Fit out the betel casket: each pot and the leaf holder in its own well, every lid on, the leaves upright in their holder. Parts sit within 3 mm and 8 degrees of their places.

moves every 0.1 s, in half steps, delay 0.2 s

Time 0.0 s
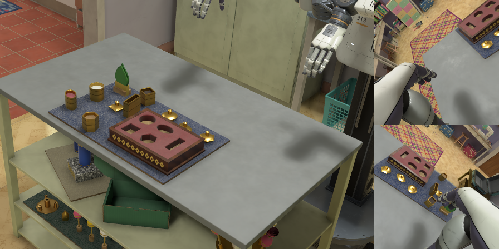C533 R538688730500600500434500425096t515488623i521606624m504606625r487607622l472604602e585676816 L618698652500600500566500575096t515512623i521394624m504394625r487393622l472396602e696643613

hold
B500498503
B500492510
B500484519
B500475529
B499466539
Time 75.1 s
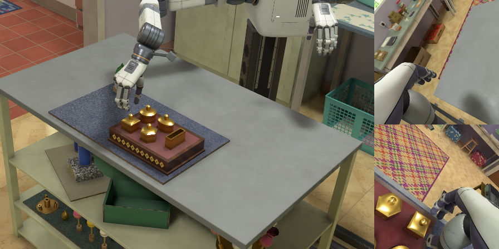C533 R473734638500600500439500421034t515522624i524571625m506570625r490541559l479540553e485689741 L625698693500600500484500599096t515512623i521394624m504394625r487393622l472396602e704643730

R481496609511504510500r500500502l500500502
R481500609511504510500r500500502l501500502
R482502610511502510500
R482500610511502510500l500500502
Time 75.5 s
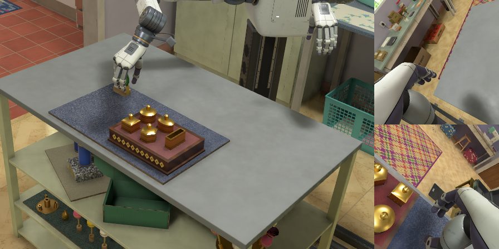C533 R469728662491599507437500423041t515519624i524575625m506575625r490541565l478539557e479684758 L625698693500600500484500599096t515512623i521394624m504394625r487393622l472396602e704643730

R482500610511502510500l500500502
R483500608509502511500e501478589
R483502608509502511500
R482502606511504510500
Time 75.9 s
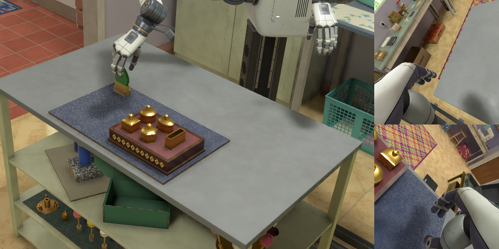C533 R464728686483598514436500424041t515519624i524575625m506575625r490540566l478539559e476678778 L625698693500600500484500599096t515512623i521394624m504394625r487393622l472396602e704643730

R483502593510504508500
R487506577507502507500
R491514550506500506500
R495518529
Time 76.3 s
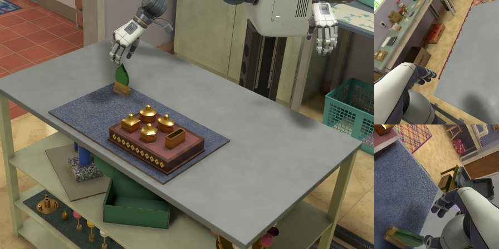C533 R461728707476595520434500425041t515519624i524575625m506575625r490540566l478539560e479672796 L625698693500600500484500599096t515512623i521394624m504394625r487393622l472396602e704643730

R497514511
hold
hold
hold
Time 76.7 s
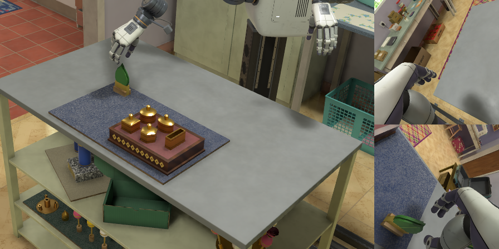C533 R460731713475594522434500425041t515519624i524575625m506575625r490540566l478539560e481670802 L625698693500600500484500599096t515512623i521394624m504394625r487393622l472396602e704643730

R500518500t500505500i500495500m500496500
R500534500501500502500e497506495
R499540498i500495500m500496500e495512489
R499538498t500504500i500495500m500496500
R500534500i500495500m500496500
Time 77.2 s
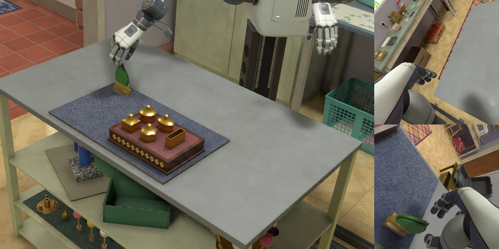C533 R460733713475594523434500425037t515521624i524573625m506573625r490540566l478539560e480671802 L625698693500600500484500599096t515512623i521394624m504394625r487393622l472396602e704643730

R501528502t500503500i500495500m500496500
R500524500t500504500i500494500m500496500
R500520500t500504500i500495500m500496500
R500514500t500504500i500494500m500496500
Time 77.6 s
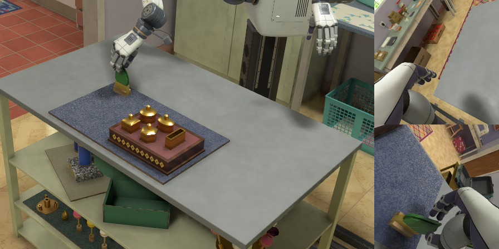C533 R460741713474594523434500425026t515526624i524566625m506567625r490540566l478539560e480672800 L625698693500600500484500599096t515512623i521394624m504394625r487393622l472396602e704643730

R500510500t500504500i500494500m500496500
Rt500504500i500494500m500496500
Rt500504500i499494499m500496500
Rt500499500i499499499m500496500
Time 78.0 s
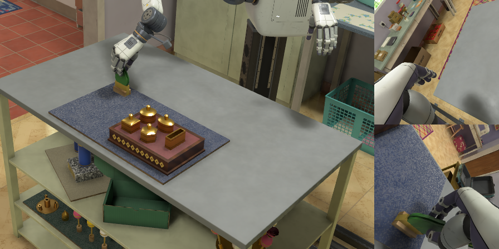C533 R460745712474594523434500425015t515530624i524559626m506562625r490540566l478539560e479672799 L625698693500600500484500599096t515512623i521394624m504394625r487393622l472396602e704643730

Rm500496501
Rm500496501
R500498500m500495500
R500494500t500502499m500499499
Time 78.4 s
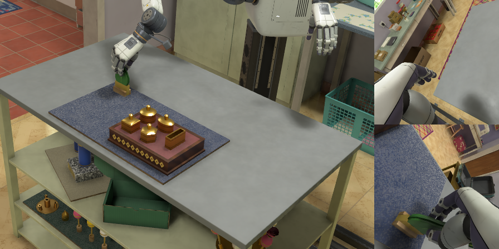C533 R460745712474594523434500425012t515530625i524557625m506558625r490540566l478539560e479672799 L625698693500600500484500599096t515512623i521394624m504394625r487393622l472396602e704643730

R500480500t501510498i500498499m500497498r500500499l500500499
R502460499500498500500t501516496i499495499m499495497r500500497l501500497
R504434495500488500500t502519495i499493498m499492496
R509416487500478500500t501516495i498492497m499491496r500500497l501501497
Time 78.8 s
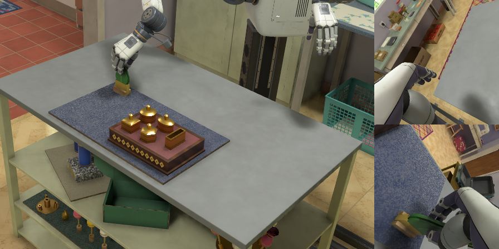C533 R460743712474594523434500425011t515530624i523557625m507556626r490540566l478539560e479672799 L625698693500600500484500599096t515512623i521394624m504394625r487393622l472396602e704643730

R517416471500470500500t501516495i498491497m499490496r500500497l501501497e503500512
R527426452500464500500
R535442435499462498500i499491497r500500497l500500498
R539456426499464498500
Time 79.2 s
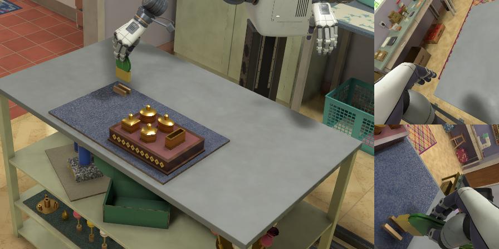C533 R461727709471594519445500416008t515533624i523557625m506556626r490540562l479540556e481670803 L625698693500600500484500599096t515512623i521394624m504394625r487393622l472396602e704643730

R542468420500464500500m500491495r500501497l500500498
R545476417500462500500
R547484416500462500500
R546490415500464500500r500501498l500501499
